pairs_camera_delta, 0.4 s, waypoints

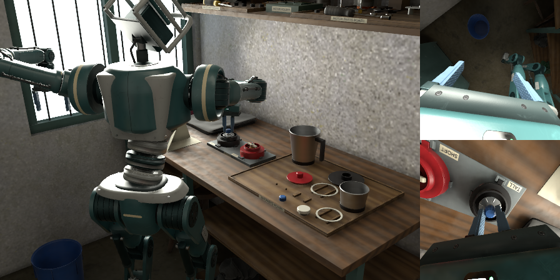R 87 -51 1963, 2 93 37, -96 -8 27, 24. L -629 -130 1683, 2 93 37, 100 0 -8, 110. Base. Camera 779, -3 -93 -38

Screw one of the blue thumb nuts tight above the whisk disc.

R: position x=+0 y=+2 z=+1 rotation rx=+0.4 ry=+13.9 rz=+5.7 grip=-24 | base forward=+0 left=+0 turn_left=+0.0
